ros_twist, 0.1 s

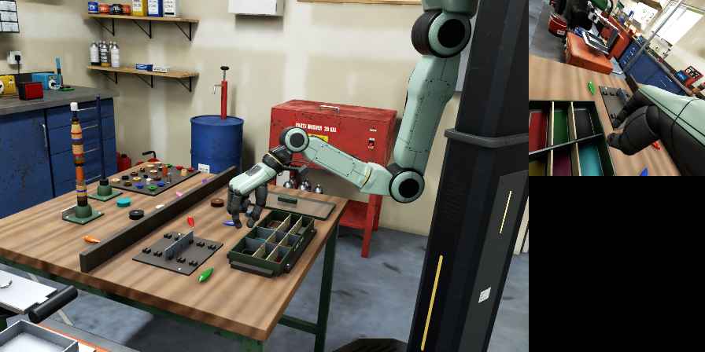R 265 453 76, 2 8 -100, 17 98 9, 4, tips 20 40 149, 21 73 150, 8 52 88, -13 48 79. Base. Camera -627 1018 562, 78 -54 -32, -56 -83 5

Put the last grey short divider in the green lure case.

twist: {linear: {x: 0.063, y: 0.194, z: 0.003}, angular: {x: -0.02, y: 0.02, z: -1.07}}
gripper: {position: 0.004}
thumb: {thumb_x: 0.000, thumb_y: 0.000, thumb_z: 0.000}
index: {index_x: 0.000, index_y: 0.000, index_z: 0.000}
middle: {middle_x: 0.000, middle_y: 0.000, middle_z: 0.000}
ring: {ring_x: 0.000, ring_y: 0.000, ring_z: 0.000}
cmd_vel: {linear: {x: 0.000, y: 0.000}, angular: {z: 0.00}}
